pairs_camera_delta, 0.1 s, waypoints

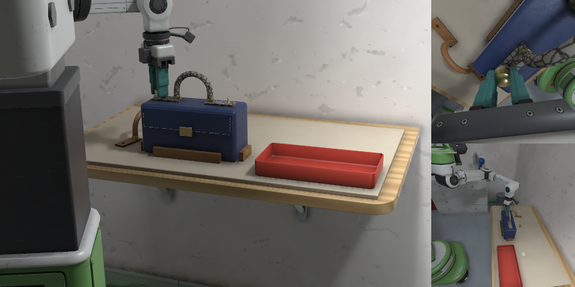R -145 -137 1733, 3 95 32, 52 26 -81, 24. Base. Camera 595, -3 -95 -32

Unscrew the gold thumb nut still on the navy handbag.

rotation rx=-0.7 ry=-23.7 rz=-8.0 grip=-24 | base forward=+0 left=+0 turn_left=+0.0
